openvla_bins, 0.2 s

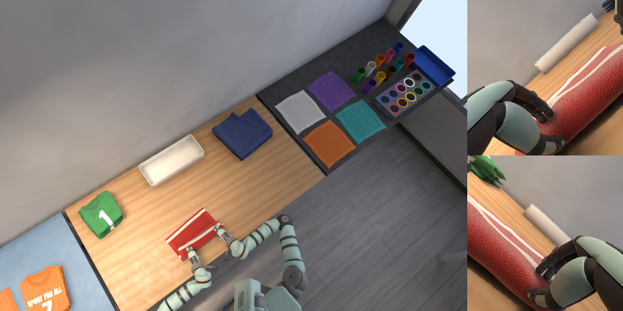R -94 426 1824, -39 8 92, -51 -85 -14, 21, tips 13 23 104, 18 56 105, 3 57 105. L -222 519 1774, -20 1 98, 52 85 10, 27, tips 13 -19 104, 17 -59 106, 3 -59 105. Base. Camera 2662, 5 -39 -92

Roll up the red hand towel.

128 130 133 128 128 128 73 128 128 128 128 128 128 128 128 128 128 130 133 128 128 128 88 128 128 128 128 128 128 128 128 128 128 128 128
